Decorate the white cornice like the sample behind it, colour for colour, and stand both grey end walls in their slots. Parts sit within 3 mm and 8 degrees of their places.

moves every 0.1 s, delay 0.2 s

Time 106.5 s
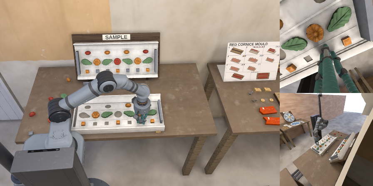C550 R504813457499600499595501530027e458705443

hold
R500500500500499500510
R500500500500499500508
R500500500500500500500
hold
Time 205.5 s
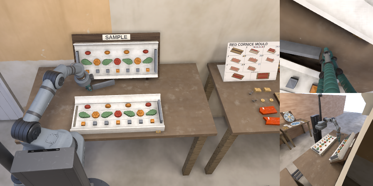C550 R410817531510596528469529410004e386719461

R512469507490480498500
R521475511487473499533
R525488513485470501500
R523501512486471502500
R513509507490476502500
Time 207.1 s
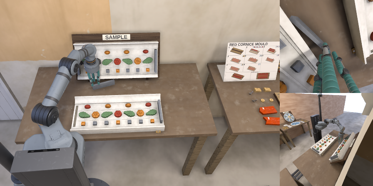C550 R420806536500600499535499406037e402716483

R500505500
R500511500501501500500
R500515500
R499517500
R500516500
R500511500
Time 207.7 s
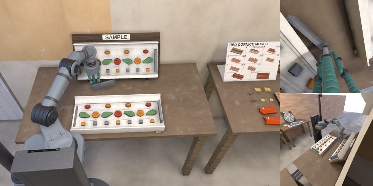C550 R420810536500600500534500406037e402718483

R500506500
R500503500500500500478
hold
hold
R500500500
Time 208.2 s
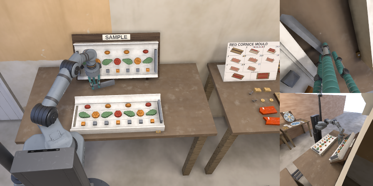C550 R420816536500600500534500406036e402721484

hold
hold
hold
R500500500500500500490
hold
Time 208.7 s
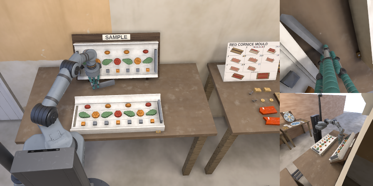C550 R420816536500600500534500406023e402721484

R500499498
R500498496
R500496494
R500493494
R501488496e498494495
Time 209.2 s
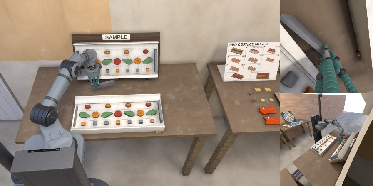C550 R420816535500600500534500406022e402721483

R500482498
R500472500
R499464498
R498464490499496499500
R494470479500490500500
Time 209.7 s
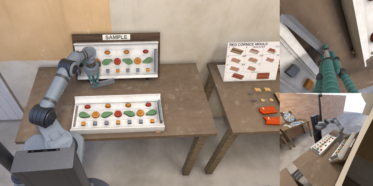C550 R420807534500600500534500406022e401715480

R489481466500485500500
R486490455499481500500
R485496450499479499500
R485499450499479499500
R484501450498479500500e484481464
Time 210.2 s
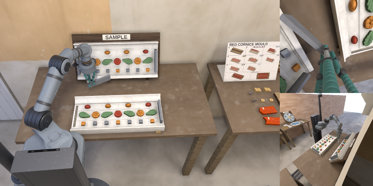C550 R416794520500600501553501415022e396700468

R484501450498479500500e485483465
R485500450499479500500e487482463
R485500450499479500500
R485500449499479499500
R485500450499479499500
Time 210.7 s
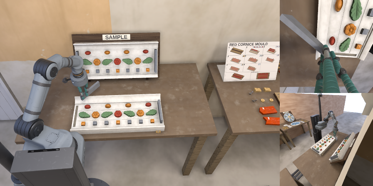C550 R408794493500600501582501442022e387688447

R485500450498480500500
R485500451498480500500
R486504455499479500500
R488509462499479500500
R493518477499483500500
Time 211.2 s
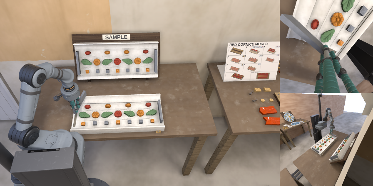C550 R399794466500600500597500478022e381679427

R498526493499489500500
R500524500499494500500
R500516501e504512507
R499507499
hold
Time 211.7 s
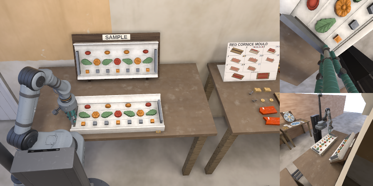C550 R396804455500600499600500505022e382681426

hold
hold
hold
R500500500
R501501500
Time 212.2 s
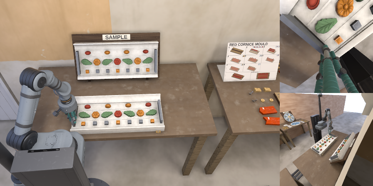C550 R396806455500600499600500505022e382682426

R501503500
R501505500500500501500
R501505500
R501504500
R500504500
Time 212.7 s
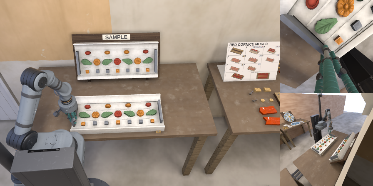C550 R396807455500600499600500505022e383683427

R499504500
R500503500
R500502500
hold
hold
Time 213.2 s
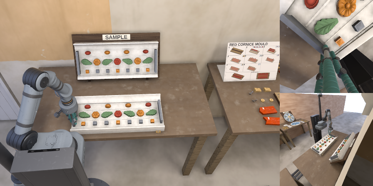C550 R396810455499600499600501505022e384685428

R500501500500500500510
R500501500500500500508
hold
hold
R500498500500500500540
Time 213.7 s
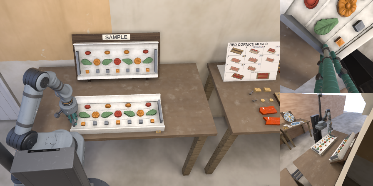C550 R396810455499600500600501505029e384685428

R500492500500500500540
R499485500500500500540
R499475500500500500540
R500465500500500500540
R500458500500500500540
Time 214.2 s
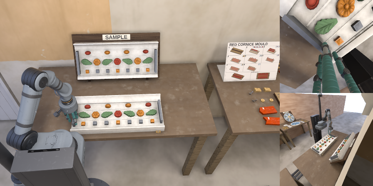C550 R396807455499600500600501505044e383683426

R500456500500500500540
R500461500499500500539
R500468501
R500480501
R500491500500500500500
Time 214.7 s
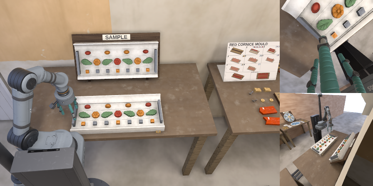C550 R396785455500600500600500505089e377672415

R500498500
R500500500
hold
hold
hold
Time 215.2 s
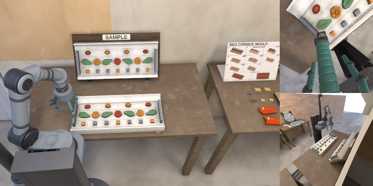C550 R396780455500600500600500505110e375671412

hold
hold
hold
hold
hold
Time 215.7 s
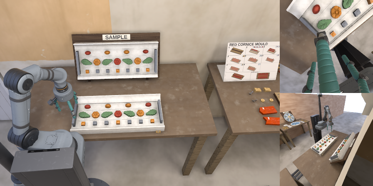C550 R396780455500600500600500505110e375671413

hold
hold
hold
hold
hold
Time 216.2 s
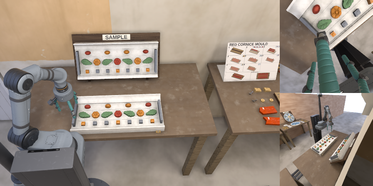C550 R396780455500600500600500505110e375671413

done
